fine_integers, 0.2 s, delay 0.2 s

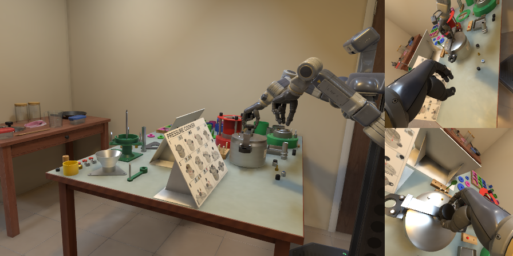R 534 12 213, 0 0 -100, 98 -19 0, 27, tips 15 18 124, 16 74 125, 7 44 63, -10 41 57, -22 42 51. L 359 352 312, 0 1 -100, -62 79 0, 21, tips 15 -29 124, 24 -65 125, 6 -65 126, -10 -40 66, -22 -39 60. Base. Camera 368 1457 493, 32 -92 -21, -94 -33 4
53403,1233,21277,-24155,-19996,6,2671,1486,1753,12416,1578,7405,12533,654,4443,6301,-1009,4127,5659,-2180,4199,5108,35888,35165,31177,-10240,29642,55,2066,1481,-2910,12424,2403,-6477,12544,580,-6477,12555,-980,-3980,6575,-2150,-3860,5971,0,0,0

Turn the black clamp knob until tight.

53383,1198,21223,-30419,-7736,-47,1193,1751,4236,11923,1821,4968,11938,656,4428,6306,-1009,4327,5559,-2148,4207,5079,35865,35175,31206,-10242,29640,53,2113,1471,-2918,12426,2401,-6482,12543,582,-6471,12558,-986,-4030,6549,-2106,-3909,5937,-9,-1,1
